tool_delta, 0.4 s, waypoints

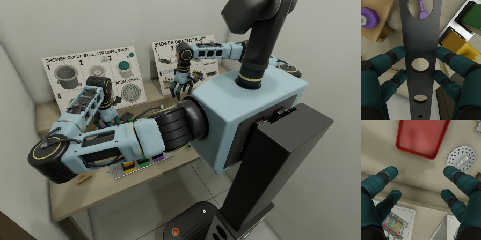R 40 565 835, 0 100 0, -68 0 -74, 57, tips 19 -37 131, 19 37 131, -19 37 131, -19 -37 131. L -266 604 593, -2 100 0, 89 1 -46, 34, tips 19 24 130, 19 -26 131, -19 -25 131, -19 25 130. Base. Camera 778, 4 66 75, 100 -6 0

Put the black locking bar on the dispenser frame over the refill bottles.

R500500500500500500501i500500500m500500500 L543614502499501562485t500483494i500529488m500529488r500472489 B500500500
